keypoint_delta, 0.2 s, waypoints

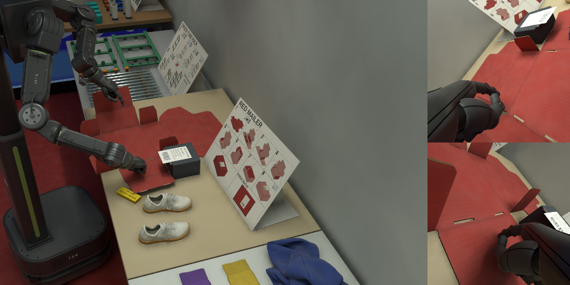R -255 1234 1409, 1 100 2, 63 -2 78, 0, tips 28 66 79, 24 93 102, 5 34 54, -8 32 49, -18 31 46. L -390 1100 1716, -1 100 0, -100 -1 -1, 0, tips 28 -66 80, 24 -93 102, 4 -34 54, -8 -32 49, -18 -31 46. Base. Camera 1241, 2 60 80, 100 -4 0

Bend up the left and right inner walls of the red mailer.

R500503501497500498497501498t500500500i502496502m500500500r500500500l500500500 L508559482502499499502499498t501501501i500500500m500500500r500500500l501500501 B500500500
